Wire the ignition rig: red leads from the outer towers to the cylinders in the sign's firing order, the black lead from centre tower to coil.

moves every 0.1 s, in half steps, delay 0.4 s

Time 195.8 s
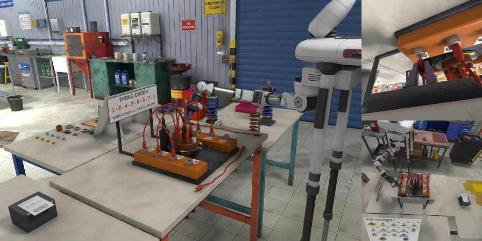C518 R501637655458579455574502433016e615610683

R501504502
hold
R501504502499502498500
R500510500
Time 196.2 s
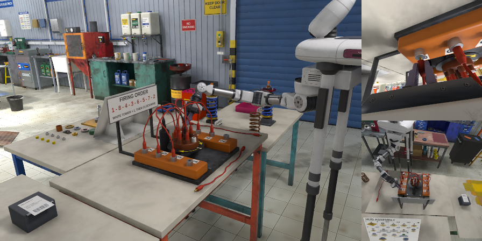C518 R501638655458579456575502434016e614610683

R500520500
R500524500501500497500e500500500
R500526500503500497500
R500524500
R500520500499500498500
hold
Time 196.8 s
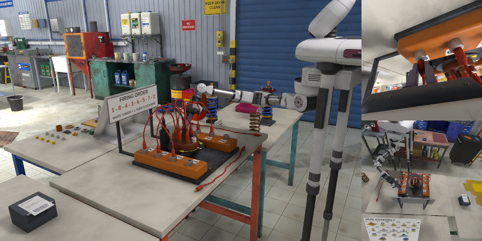C518 R501640655458579456574502433016e615611683

hold
R500508500
R502500499
R502496499
